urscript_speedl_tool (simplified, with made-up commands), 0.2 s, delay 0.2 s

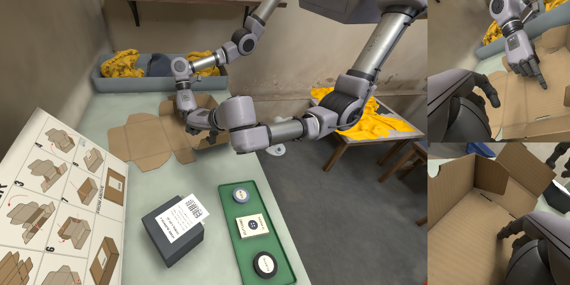R -62 554 695, 1 100 0, 33 -1 -94, 74, tips 15 -14 122, 26 106 124, 5 44 74, -11 40 66, -27 38 60. L -12 446 487, -12 99 13, 71 17 -68, 27, tips 16 -17 108, 24 -76 110, 5 -44 75, -11 -40 66, -27 -38 60. Base. Camera 566, 5 70 71, 100 -7 0

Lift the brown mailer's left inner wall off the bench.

right: speedl(in_tool([0.000, 0.000, 0.000, 0.00, 0.00, 0.00]), a=5)
right: rq_move(98)
right: set_thumb([0.000, 0.000, 0.000])
right: set_index([0.000, 0.000, 0.000])
right: set_middle([0.000, 0.000, 0.000])
right: set_ring([0.000, 0.000, 0.000])
right: set_little([0.000, 0.000, 0.000])
left: speedl(in_tool([-0.100, -0.041, 0.158, -0.16, -0.06, -0.36]), a=5)
left: rq_move(180)
left: set_thumb([0.000, 0.000, 0.000])
left: set_index([0.000, 0.000, 0.000])
left: set_middle([0.000, 0.000, 0.000])
left: set_ring([0.000, 0.000, 0.000])
left: set_little([0.000, 0.000, 0.000])
set_base([0.000, 0.000, 0.00])
